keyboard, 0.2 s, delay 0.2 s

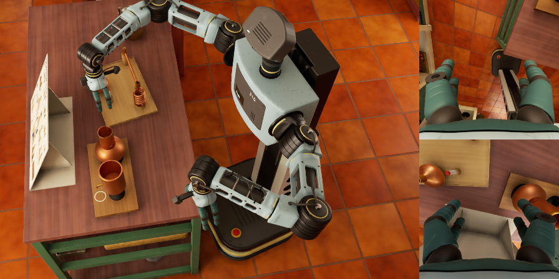R -352 1464 1090, -1 100 -2, 45 -1 -89, 95, tips 18 -55 131, 19 55 131, -19 55 131, -19 -55 131. L 29 1355 607, 0 100 0, -43 0 90, 112, tips 19 66 131, 19 -66 131, -19 -66 131, -19 66 131. Base. Camera 2445, 3 85 53, 100 -4 0

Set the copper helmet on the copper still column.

R> a11 f10 w44 q4
